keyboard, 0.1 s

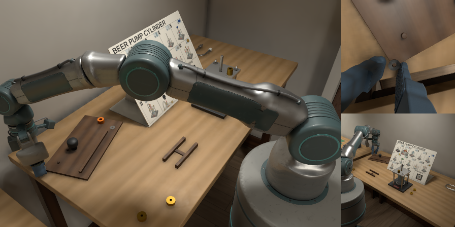R -390 683 585, 8 99 -14, 49 -17 -86, 21. Base. Camera 695, 0 62 78, 100 0 0

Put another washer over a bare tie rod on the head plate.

> x7
